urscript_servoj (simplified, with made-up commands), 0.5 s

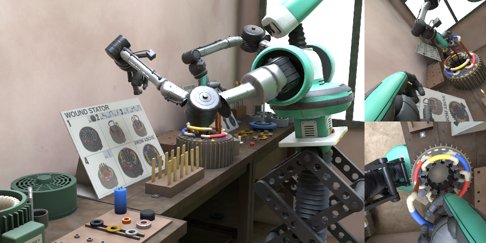R joints 124 13 -113 89 130 -102 28, 350 -51 1005, -72 -58 -39, 29 25 -92, 0, tips 17 35 106, 19 56 109, 7 45 62, -10 43 56, -22 42 51. L joints 63 54 -18 79 111 -100 -57, 513 313 1061, 6 -28 -96, -16 94 -29, 13, tips 18 -27 106, 17 -67 108, 6 -43 74, -10 -40 66, -22 -39 60. Torso joints 220. Base. Camera -332 1619 1250, 46 -87 -18, -88 -47 1
right: servoj([2.1609, 0.2336, -1.9671, 1.5615, 2.2699, -1.7760, 0.4836])
right: rq_move(255)
right: set_thumb([0.017, 0.035, 0.106])
right: set_index([0.019, 0.056, 0.109])
right: set_middle([0.007, 0.045, 0.062])
right: set_ring([-0.010, 0.043, 0.056])
right: set_little([-0.022, 0.042, 0.051])
left: servoj([1.0946, 0.9471, -0.3181, 1.3813, 1.9291, -1.7521, -0.9997])
left: rq_move(222)
left: set_thumb([0.018, -0.027, 0.106])
left: set_index([0.017, -0.067, 0.108])
left: set_middle([0.006, -0.043, 0.074])
left: set_ring([-0.010, -0.040, 0.066])
left: set_little([-0.022, -0.039, 0.060])
set_torso([0.220])
set_base([0.000, 0.000, 0.0000])

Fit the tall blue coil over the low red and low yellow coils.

right: servoj([2.1630, 0.2240, -1.9937, 1.5614, 2.2731, -1.7480, 0.4722])
right: rq_move(254)
right: set_thumb([0.019, 0.052, 0.096])
right: set_index([0.023, 0.037, 0.095])
right: set_little([-0.021, 0.041, 0.051])
left: servoj([1.0995, 0.9450, -0.3198, 1.3791, 1.9276, -1.7536, -0.9982])
left: rq_move(221)
left: set_index([0.017, -0.067, 0.107])
left: set_ring([-0.010, -0.040, 0.065])
left: set_little([-0.021, -0.039, 0.059])
